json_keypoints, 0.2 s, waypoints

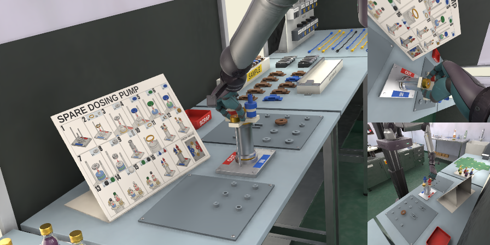R 488 51 964, -17 -47 -87, 94 -33 0, 18, tips 12 23 124, 15 69 125, 6 44 65, -9 40 58, -22 40 53. Base. Camera -12 1119 1369, 50 -80 -32, -86 -49 -13
{"arm": {"points": [508.0, 108.0, 1067.6, 469.9, 57.6, 963.8, 505.9, 45.1, 963.7], "thumb": [12.3, 23.1, 124.2], "index": [15.1, 68.9, 125.3], "middle": [6.3, 43.6, 64.6], "ring": [-9.0, 40.4, 58.2], "little": [-21.5, 39.8, 52.8]}, "base": [0.0, 0.0, 0.000]}

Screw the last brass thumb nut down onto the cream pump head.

{"arm": {"points": [470.5, 109.6, 1068.7, 467.2, 46.2, 965.1, 504.4, 55.7, 965.2], "thumb": [14.3, 23.5, 124.2], "index": [15.1, 69.9, 125.3], "middle": [6.3, 43.5, 70.6], "ring": [-10.0, 40.4, 60.2], "little": [-21.5, 39.8, 55.8]}, "base": [-0.1, 0.0, -0.001]}
